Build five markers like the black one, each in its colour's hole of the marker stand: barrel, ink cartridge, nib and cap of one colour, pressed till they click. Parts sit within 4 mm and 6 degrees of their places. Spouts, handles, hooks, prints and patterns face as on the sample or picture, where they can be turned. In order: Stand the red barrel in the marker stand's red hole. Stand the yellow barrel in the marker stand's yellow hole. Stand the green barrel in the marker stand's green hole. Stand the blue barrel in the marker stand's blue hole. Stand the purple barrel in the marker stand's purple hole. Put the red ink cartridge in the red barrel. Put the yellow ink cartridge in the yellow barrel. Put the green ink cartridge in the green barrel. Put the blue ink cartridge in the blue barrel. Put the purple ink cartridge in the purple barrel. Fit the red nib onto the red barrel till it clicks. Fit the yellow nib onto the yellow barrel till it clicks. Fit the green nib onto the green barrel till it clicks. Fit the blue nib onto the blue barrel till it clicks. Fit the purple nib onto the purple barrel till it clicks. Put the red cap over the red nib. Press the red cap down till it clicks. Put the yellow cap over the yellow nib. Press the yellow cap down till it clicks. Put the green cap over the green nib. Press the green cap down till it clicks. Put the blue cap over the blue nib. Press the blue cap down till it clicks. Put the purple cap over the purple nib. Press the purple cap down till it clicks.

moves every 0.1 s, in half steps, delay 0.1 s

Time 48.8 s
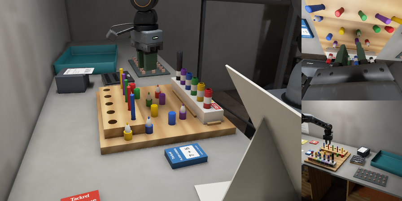C525 R491558425501600500454501589026e566471415

R442516441499534503500
R455520454499532503500
R473524475500524500500
R488522489500514500500
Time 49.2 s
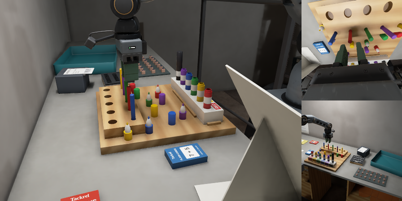C525 R482561416501600500473500596026e560476412

R497512499
R500504500
hold
hold
R503510501
